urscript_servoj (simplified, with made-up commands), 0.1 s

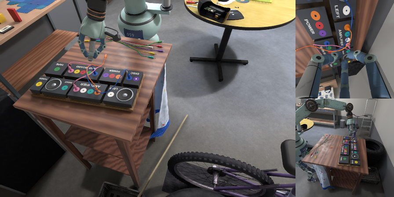R joints -14 40 49 -24 72 52, 669 67 1064, 25 -30 -92, 78 -50 38, 16, tips 0 -17 146, 14 8 145, -13 7 145. Torso joints 245. Base. Camera 1146 456 1478, -60 -21 -77, -27 96 -5
servoj([-0.2361, 0.6932, 0.8630, -0.4210, 1.2627, 0.9160])
rq_move(227)
set_thumb([0.000, -0.017, 0.146])
set_index([0.014, 0.008, 0.145])
set_middle([-0.013, 0.007, 0.145])
set_torso([0.245])
set_base([0.000, 0.000, 0.0000])

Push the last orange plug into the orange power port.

servoj([-0.1765, 0.5698, 1.0468, -0.2830, 1.2631, 0.6457])
rq_move(218)
set_thumb([0.000, -0.019, 0.147])
set_index([0.016, 0.009, 0.147])
set_middle([-0.016, 0.010, 0.147])
set_base([0.000, 0.000, -0.0003])
